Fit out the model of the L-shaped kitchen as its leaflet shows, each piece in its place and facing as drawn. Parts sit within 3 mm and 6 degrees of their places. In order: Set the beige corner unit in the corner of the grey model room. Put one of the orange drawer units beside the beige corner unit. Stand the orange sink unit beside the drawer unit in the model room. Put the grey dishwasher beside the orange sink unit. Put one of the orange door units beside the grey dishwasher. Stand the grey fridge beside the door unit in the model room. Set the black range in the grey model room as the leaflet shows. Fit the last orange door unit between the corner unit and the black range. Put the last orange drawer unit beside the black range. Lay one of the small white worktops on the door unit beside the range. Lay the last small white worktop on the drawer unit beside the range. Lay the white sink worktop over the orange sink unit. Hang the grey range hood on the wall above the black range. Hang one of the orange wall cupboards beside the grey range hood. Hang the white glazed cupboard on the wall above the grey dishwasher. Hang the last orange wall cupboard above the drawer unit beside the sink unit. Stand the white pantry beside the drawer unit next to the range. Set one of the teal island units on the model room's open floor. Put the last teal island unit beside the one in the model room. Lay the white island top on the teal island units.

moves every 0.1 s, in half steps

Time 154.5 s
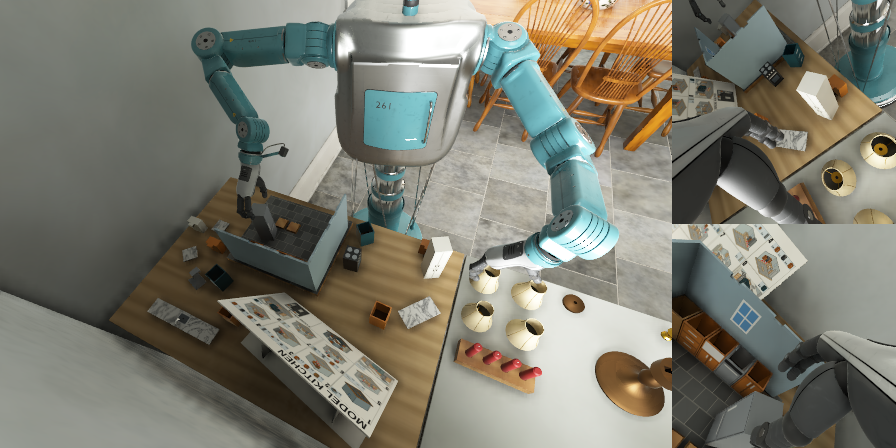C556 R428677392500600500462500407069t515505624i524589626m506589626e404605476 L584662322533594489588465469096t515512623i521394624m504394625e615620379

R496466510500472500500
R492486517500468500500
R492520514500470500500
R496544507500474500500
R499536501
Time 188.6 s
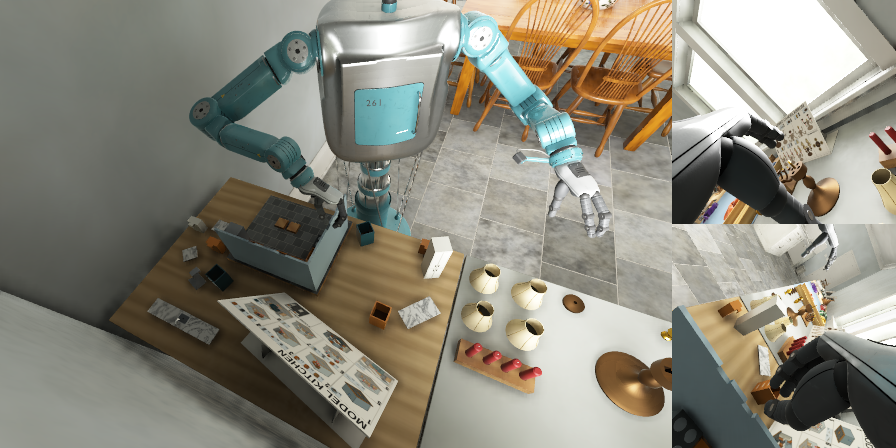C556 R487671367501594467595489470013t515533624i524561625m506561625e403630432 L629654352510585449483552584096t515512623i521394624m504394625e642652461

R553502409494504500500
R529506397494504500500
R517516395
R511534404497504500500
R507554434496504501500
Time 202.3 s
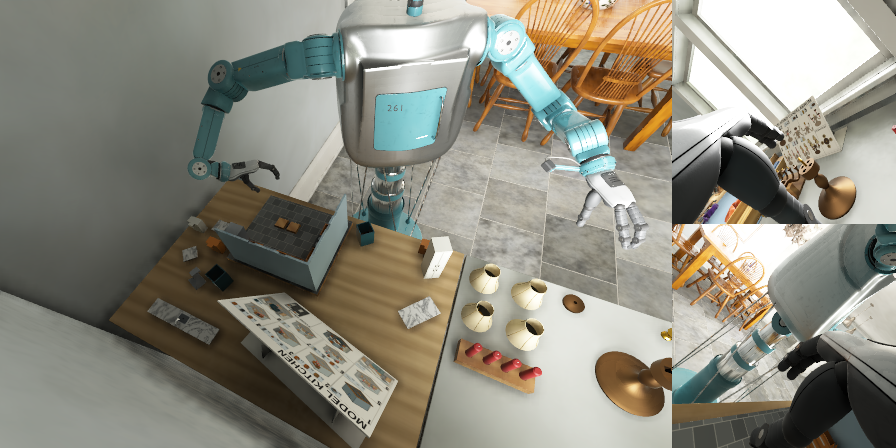C556 R424694429542591503587459529071t515503624i524590626m506590625e410623468 L643654344510585449483552584096t515512623i521394624m504394625e657652453

R448500479520558528500e516520541
R449500478520560528500e517524537
R450500473518562527500e520524537
R452500472516562527500e524532535
R452500472513562524500e524530532
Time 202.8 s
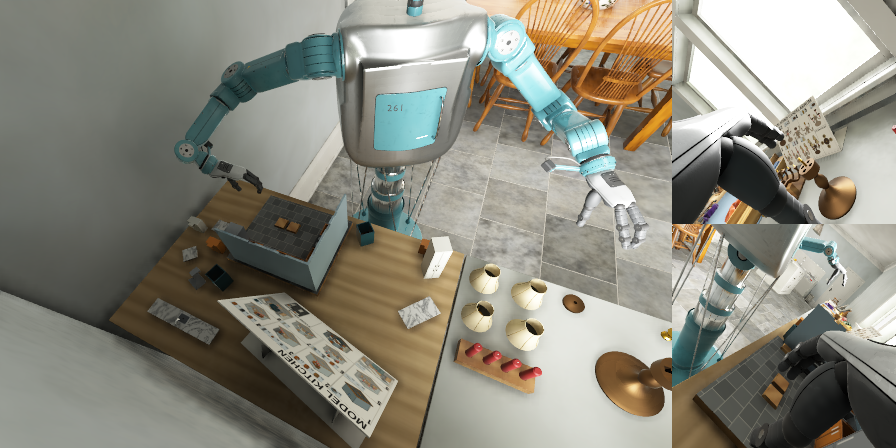C556 R409694423519598501594482470071t515503624i524590626m506590625e415630478 L643654344510585449483552584096t515512623i521394624m504394625e657652453

R450500473511564523500e523528528
R452502475510564521500e521526524
R452502472509564520500
R452504472506566517500
R449504472503568514500
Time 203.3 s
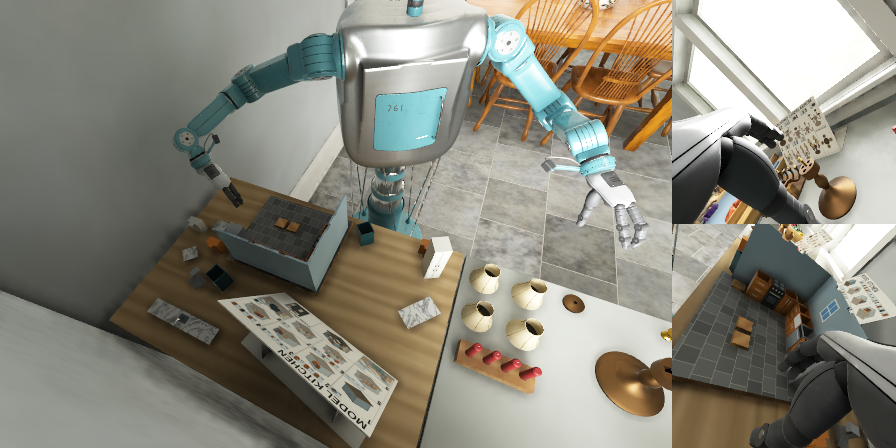C556 R395695416503600503561501421071t515503624i524590626m506590625e420635484 L643654344510585449483552584096t515512623i521394624m504394625e657652453

R448508473501568513500
R448510473500568511500
R448514470497568508500
R448518470497568506500e504508499
R453532476496568501500e506510497
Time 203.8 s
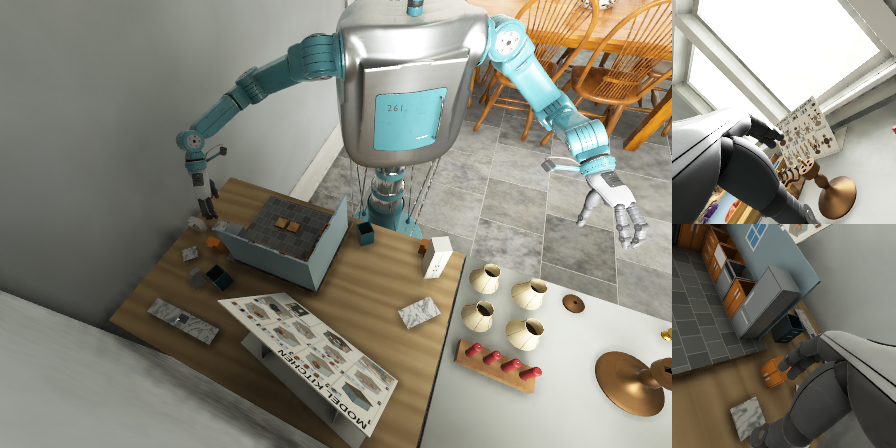C556 R381699408498600503502503400071t515503624i524590626m506590625e422638486 L643654344510585449483552584096t515512623i521394624m504394625e657652453

R466552483494568500500
R480570492494564500500
R493580496496554499500
R501566499497538497500
R503534500
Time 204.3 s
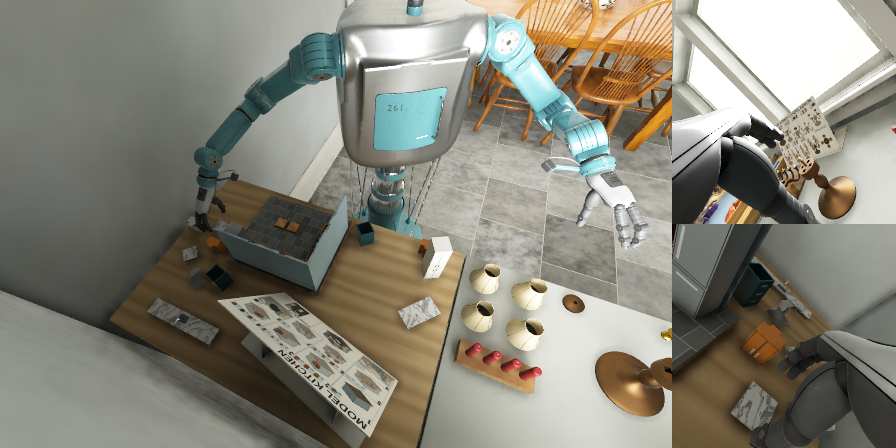C556 R377715406500600499456500410071t515503624i524590626m506590625e427646484 L643654344510585449483552584096t515512623i521394624m504394625e657652453

hold
R501500501501500501500
hold
R500500500
hold
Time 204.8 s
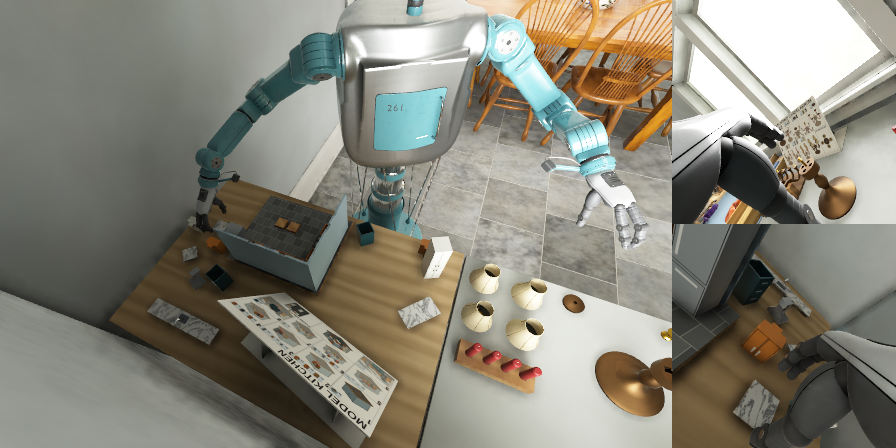C556 R377716406500600500456500410071t515503624i524590626m506590625e428647484 L643654344510585449483552584096t515512623i521394624m504394625e657652453

R499514499t500506500i500496500m500495500
R499538499
R497550500t500506500m500495500
R499546501t500505500i500496500m500495500
R500530500t500505500i500496500m500495500
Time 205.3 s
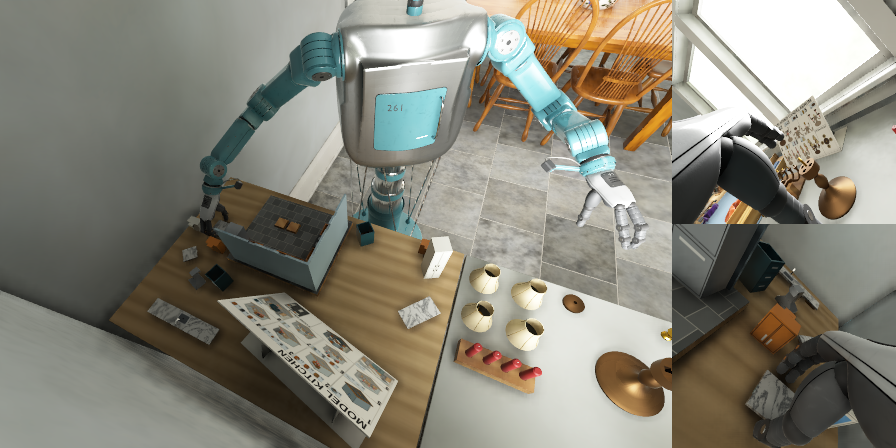C556 R377725406500600500456500410058t515511624i524584626m506583626e429650480 L643654344510585449483552584096t515512623i521394624m504394625e657652453

Rt500504500i500496500m500495500
Rt500504500i500495500m500495500
Rt500504500i500495500m500495500
Rt500504500i500495500m500495500
Rt500499500i500495500m500498500
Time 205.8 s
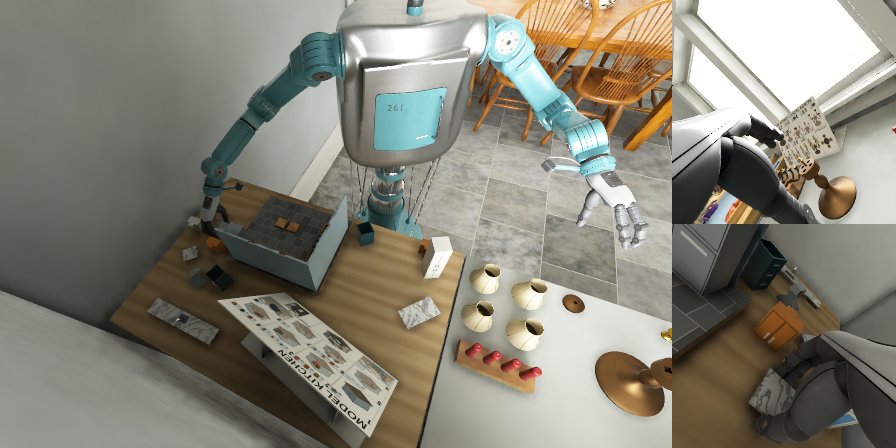C556 R377726406500600500456500410047t516515624i524577626m506576626e429651479 L643654344510585449483552584096t515512623i521394624m504394625e657652453

Ri500494500m500500499
Rt500501500i500499500m500498500
Rt500508499i499498499m500496499
Rt501514499i499497499m500494499
Rt501515498i499494499m500494498
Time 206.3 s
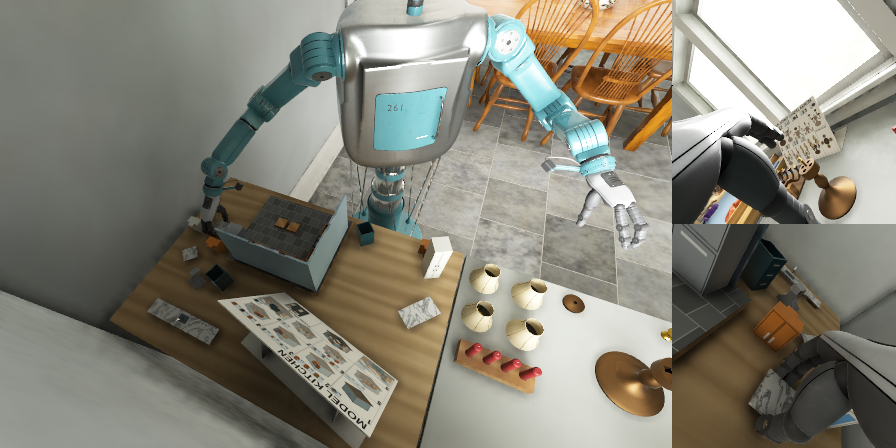C556 R377726406500600500456500410045t516516624i524576625m506575625e429651479 L643654344510585449483552584096t515512623i521394624m504394625e657652453

hold
Rt500514498i500493499m500492498
hold
R501498501
R503496500
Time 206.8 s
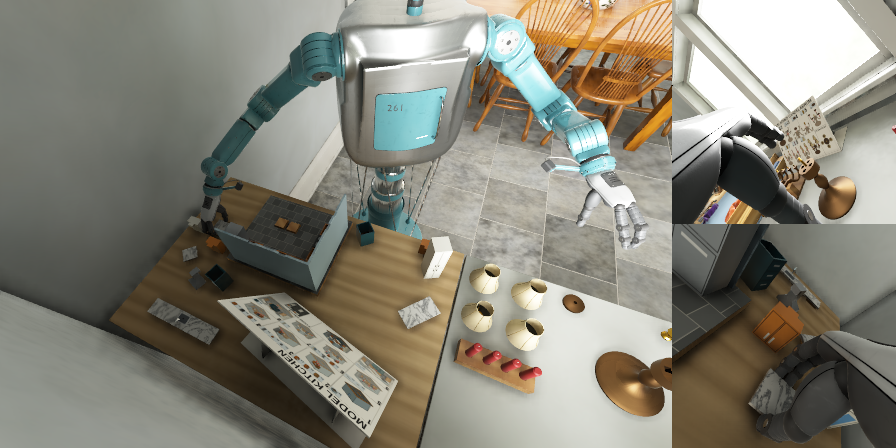C556 R377726406500600500456500410044t515516624i524575625m507575625e429651479 L643654344510585449483552584096t515512623i521394624m504394625e657652453

R504494501
R506490500
R508486500
R510482501
R511480500
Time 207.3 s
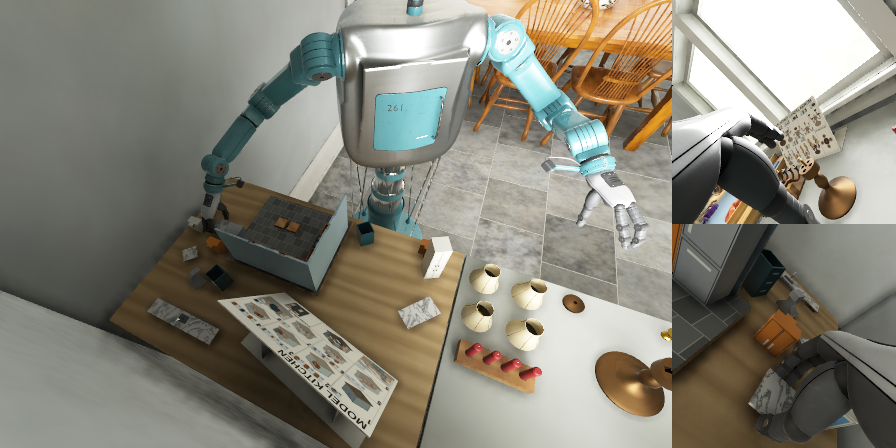C556 R379723406500600500456500410044t515516624i524575625m507575625e429650482 L643654344510585449483552584096t515512623i521394624m504394625e657652453

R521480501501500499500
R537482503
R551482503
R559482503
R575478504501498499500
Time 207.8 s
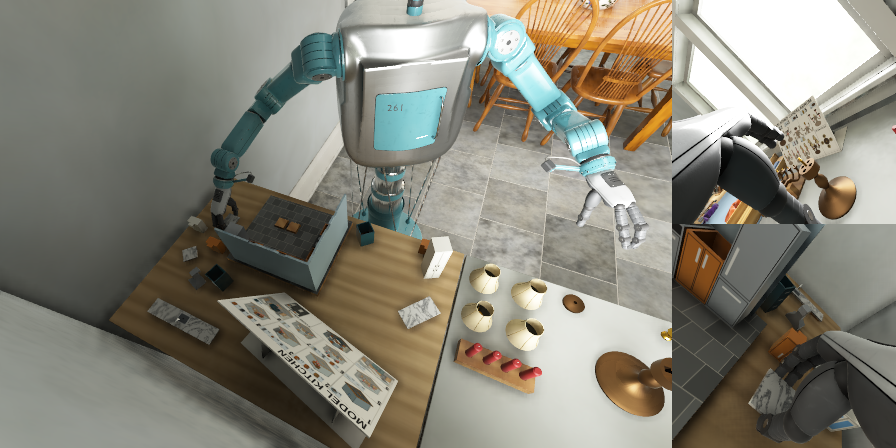C556 R391717407500600501456501410044t515516624i524575625m507575625e434650489 L643654344510585449483552584096t515512623i521394624m504394625e657652453

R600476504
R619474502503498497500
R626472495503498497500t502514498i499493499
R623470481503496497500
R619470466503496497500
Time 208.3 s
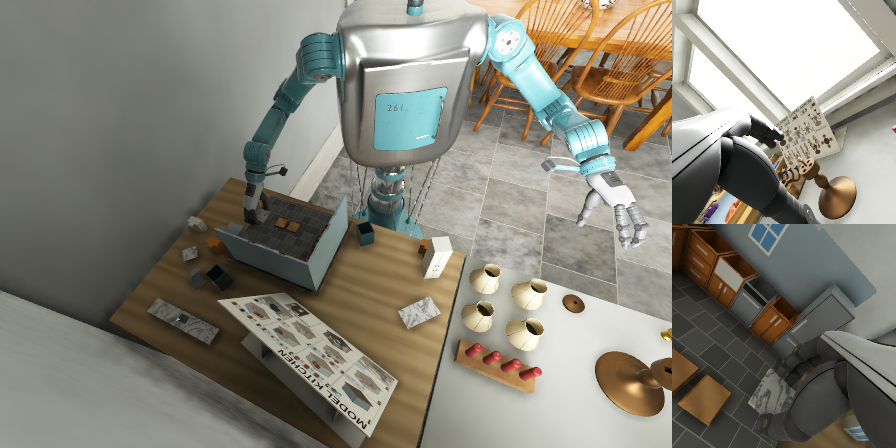C556 R423709405501600503458503409043t516517624i524575625m507574625e447655496 L643654344510585449483552584096t515512623i521394624m504394625e657652453

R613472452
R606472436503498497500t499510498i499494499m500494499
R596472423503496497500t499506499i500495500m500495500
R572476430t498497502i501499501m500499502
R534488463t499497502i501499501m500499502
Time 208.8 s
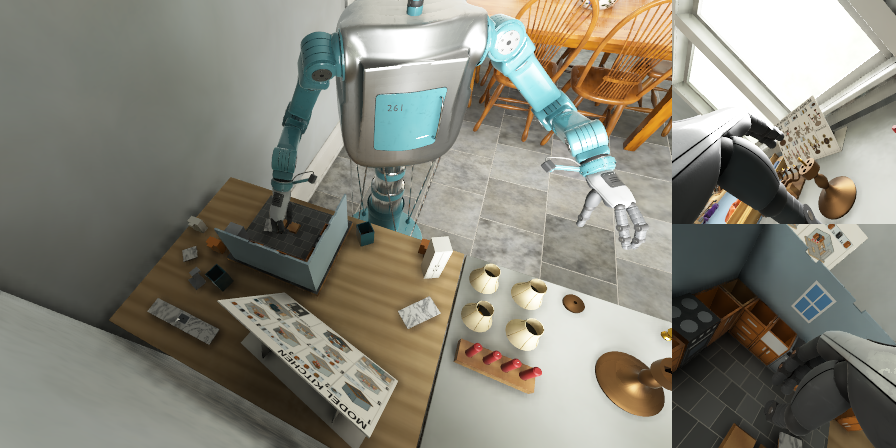C556 R447703388502600505460505409021t516530623i524566625m506565625e453667481 L643654344510585449483552584096t515512623i521394624m504394625e657652453

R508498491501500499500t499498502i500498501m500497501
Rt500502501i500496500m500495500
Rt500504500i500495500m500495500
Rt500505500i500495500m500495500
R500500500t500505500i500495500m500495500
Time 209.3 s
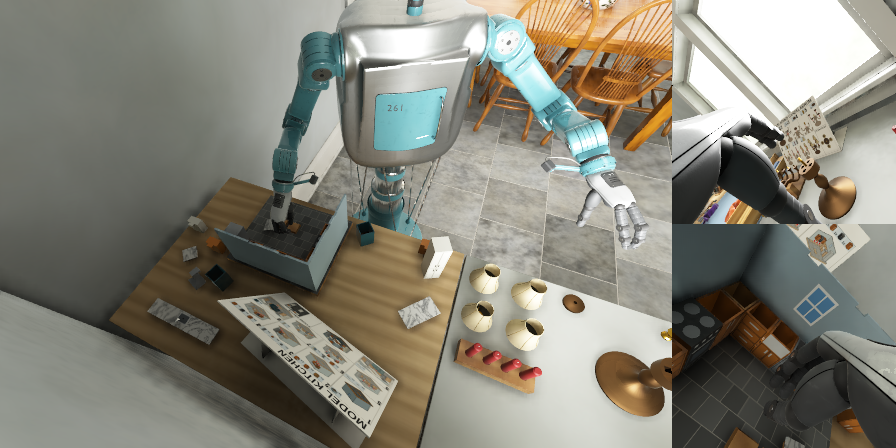C556 R447703388503600506460506409012t515533624i524560626m506559625e453668479 L643654344510585449483552584096t515512623i521394624m504394625e657652453

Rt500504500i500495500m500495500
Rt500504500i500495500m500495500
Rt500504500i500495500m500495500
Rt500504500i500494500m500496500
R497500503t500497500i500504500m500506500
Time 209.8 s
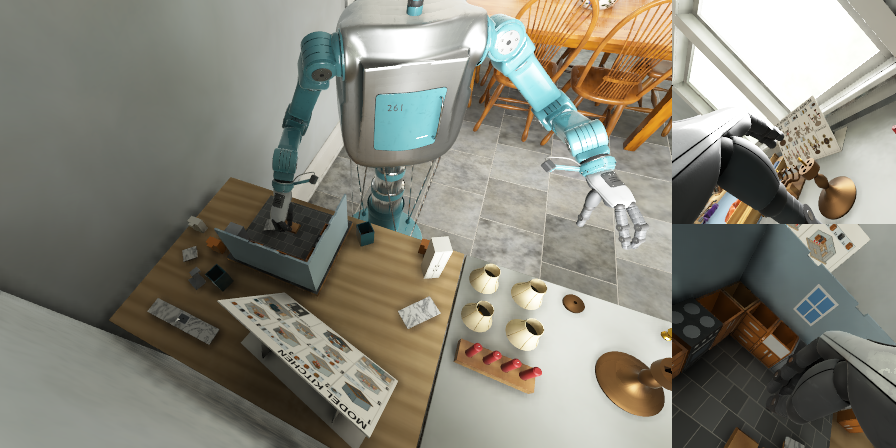C556 R447703388503600506460506409000t516538624i524553626m506552625e453668479 L643654344510585449483552584096t515512623i521394624m504394625e657652453

R479496513497496494500t500490500i500513500m500513500
R459494524493490490500t500485500i500512499m500518500
R444504534489484483500t500483500i500518500m500519500
R435512540487480476500t500482500i500519500m500518500
R429516543487478473500t500481500i500521500m500518500
